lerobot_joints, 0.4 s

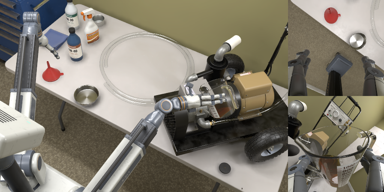R joints 6 102 70 114 38 -70, 714 -374 473, 76 -64 -9, -42 -60 68, 112, tips 0 -69 146, 12 61 147, -12 60 147. L joints 33 108 244 0 -108 90, 581 514 356, 0 0 -100, 54 -84 0, 126, tips 0 75 145, 12 -74 147, -12 -74 147. Torso joints 628. Camera -203 -505 1554, 55 29 -79, 50 -86 4
{"right_j1.pos": 5.6, "right_j2.pos": 101.7, "right_j3.pos": 69.7, "right_j4.pos": 114.5, "right_j5.pos": 38.4, "right_j6.pos": -69.7, "right_grip.pos": 89, "right_thumb_x.pos": 0.0, "right_thumb_y.pos": -69.1, "right_thumb_z.pos": 145.6, "right_index_x.pos": 11.5, "right_index_y.pos": 61.3, "right_index_z.pos": 147.0, "right_middle_x.pos": -11.5, "right_middle_y.pos": 59.7, "right_middle_z.pos": 147.1, "left_j1.pos": 33.0, "left_j2.pos": 107.9, "left_j3.pos": 243.7, "left_j4.pos": 0.1, "left_j5.pos": -108.0, "left_j6.pos": 89.7, "left_grip.pos": 100, "left_thumb_x.pos": 0.0, "left_thumb_y.pos": 75.1, "left_thumb_z.pos": 145.4, "left_index_x.pos": 11.5, "left_index_y.pos": -74.1, "left_index_z.pos": 146.5, "left_middle_x.pos": -11.5, "left_middle_y.pos": -74.1, "left_middle_z.pos": 146.5, "t1.pos": 628.0}

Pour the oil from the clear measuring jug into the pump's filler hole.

{"right_j1.pos": 5.5, "right_j2.pos": 101.7, "right_j3.pos": 68.6, "right_j4.pos": 114.3, "right_j5.pos": 38.5, "right_j6.pos": -69.7, "right_grip.pos": 77, "right_thumb_x.pos": 0.0, "right_thumb_y.pos": -36.3, "right_thumb_z.pos": 149.1, "right_index_x.pos": 11.5, "right_index_y.pos": 33.0, "right_index_z.pos": 148.0, "right_middle_x.pos": -11.5, "right_middle_y.pos": 30.5, "right_middle_z.pos": 147.8, "left_j1.pos": 33.1, "left_j2.pos": 107.9, "left_j3.pos": 243.6, "left_j4.pos": 0.1, "left_j5.pos": -108.0, "left_j6.pos": 89.7, "left_grip.pos": 100, "left_thumb_x.pos": 0.0, "left_thumb_y.pos": 75.2, "left_thumb_z.pos": 145.4, "left_index_x.pos": 11.5, "left_index_y.pos": -74.1, "left_index_z.pos": 146.5, "left_middle_x.pos": -11.5, "left_middle_y.pos": -74.1, "left_middle_z.pos": 146.5, "t1.pos": 628.1}
